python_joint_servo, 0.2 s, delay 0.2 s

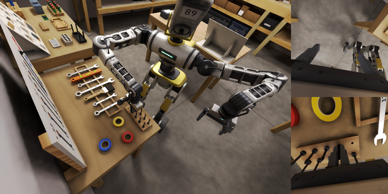R joints 93 15 -109 101 90 -71 -79, 383 -9 44, 0 0 -100, -26 -96 0, 7. L joints 34 106 -24 126 108 -91 28, 286 392 212, 0 0 -100, 0 -100 0, 110. Torso joints 333. Base. Camera 752 215 760, -56 -25 -79, -57 81 16
right.servo_j([1.624, 0.258, -1.909, 1.757, 1.566, -1.240, -1.383])
right.gripper.move(0.007)
left.servo_j([0.591, 1.858, -0.416, 2.197, 1.877, -1.584, 0.489])
left.gripper.move(0.110)
torso.move(0.333)
base.move(0.000, 0.000, 0.000)

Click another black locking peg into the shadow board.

right.servo_j([1.798, 0.400, -1.914, 1.938, 1.432, -1.313, -1.321])
right.gripper.move(0.000)
